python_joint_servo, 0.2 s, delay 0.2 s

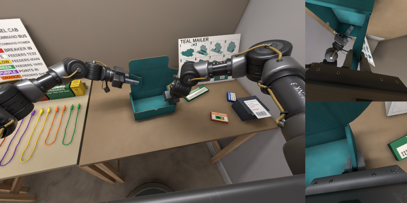R joints 90 24 -116 96 -49 -25 -32, 614 -166 27, 44 9 -89, 17 -99 -1, 9. L joints 74 27 -79 74 -38 27 56, 639 22 169, 7 -90 -42, 100 8 0, 20. Torso joints 779. Base. Camera 126 -9 610, 63 -7 -77, -11 -99 0
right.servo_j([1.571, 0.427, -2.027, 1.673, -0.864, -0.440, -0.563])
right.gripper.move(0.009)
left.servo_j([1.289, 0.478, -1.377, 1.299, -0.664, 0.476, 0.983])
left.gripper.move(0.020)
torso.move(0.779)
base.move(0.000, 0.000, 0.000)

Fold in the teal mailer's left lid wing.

right.servo_j([1.562, 0.419, -2.034, 1.666, -0.859, -0.458, -0.567])
right.gripper.move(0.000)
left.servo_j([1.274, 0.485, -1.374, 1.349, -0.605, 0.361, 1.060])
left.gripper.move(0.006)
